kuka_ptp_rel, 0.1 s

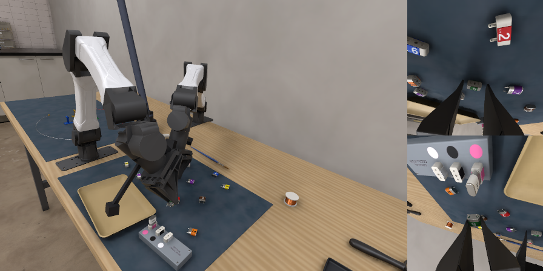R joints -7 19 101 42 54 -100, 494 -288 63, 33 55 -77, -91 -3 -41, 18. L joints 55 54 51 50 82 -17, 365 -156 14, 12 -42 -90, 96 27 0, 36. Camera 813 -586 439, -57 71 -41, 76 65 8

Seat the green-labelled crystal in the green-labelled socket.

R: GRIP(7.6)
L: PTP_REL {A1 0.00, A2 -0.16, A3 0.33, A4 -0.29, A5 0.00, A6 -0.02}
L: GRIP(29.5)
